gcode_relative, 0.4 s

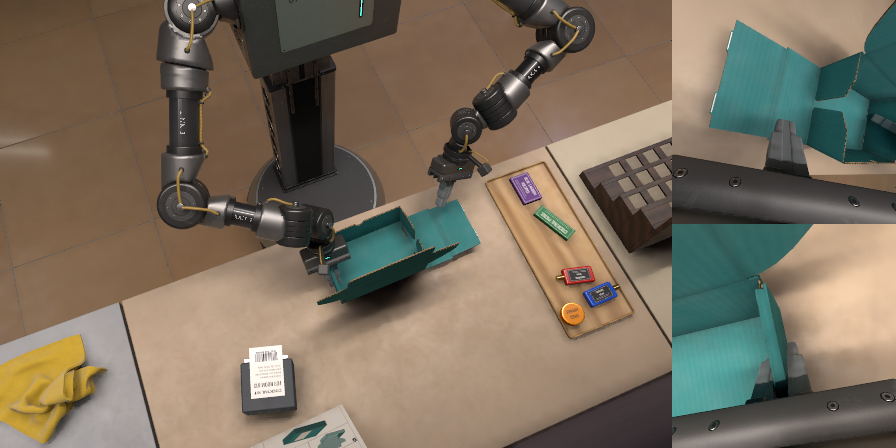R 534 -149 883, 44 7 -89, -2 -100 -8, 9. L 463 177 944, 46 -39 -80, -1 -90 43, 0. Base. Camera 933 -322 2251, -36 16 -92, 39 92 1

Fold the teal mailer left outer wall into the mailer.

T1 G91 G1 X0.5 Y-2.1 Z0.1 A2.7 B-0.1 C0.0 S0.3
T2 G91 G1 X-38.5 Y47.2 Z-59.6 A-16.0 B0.5 C0.3 S0.0
